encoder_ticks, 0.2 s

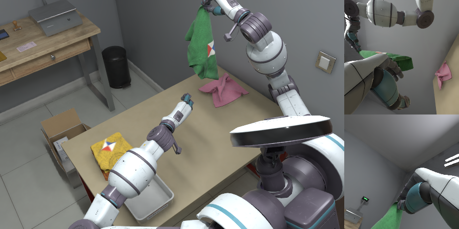R joints 96 41 -14 124 20 -82 32, 719 -306 727, 89 -8 -45, 44 -4 89, 0, tips 20 46 154, 27 63 155, 6 59 153. L joints 92 42 -71 124 23 -22 11, 678 -116 315, 72 -48 -50, 13 80 -59, 59, tips 21 -18 153, 30 -98 155, 6 -98 155. Torso joints 438. Base. Camera -140 536 1307, 57 -42 -70, -63 -77 -5
3138,2518,1883,3460,2278,1113,2413,0,20,46,154,27,63,155,6,59,153,3097,2527,1243,3460,2314,1794,2176,59,21,-18,153,30,-98,155,6,-98,155,438,0,0,2048

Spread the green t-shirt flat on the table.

3169,2507,1874,3443,2281,1103,2405,0,25,77,142,29,43,147,7,52,150,3069,2515,1260,3466,2239,1808,2138,59,21,-18,153,30,-98,155,6,-98,155,438,0,0,2048
